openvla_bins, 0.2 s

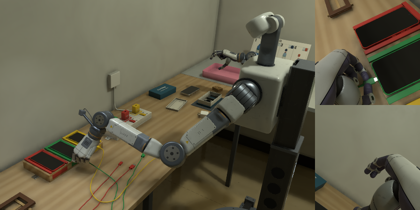R 372 -267 2124, -69 48 54, -61 -79 -8, 69, tips 15 5 124, 23 88 126, 6 89 125, -10 40 66, -22 40 59. L -330 234 1451, -19 66 73, 57 -53 63, 0, tips 17 -36 106, 18 -56 109, 7 -45 63, -10 -43 56, -22 -42 51. Base. Camera 894, 5 -90 -44

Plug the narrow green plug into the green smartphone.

128 128 128 128 128 128 182 128 128 128 128 128 128 128 128 128 128 128 128 128 128 128 127 127 129 134 127 118 1 129 122 122 130 134 122 128 128 128 128 128 128 128 128 128 128 128 128
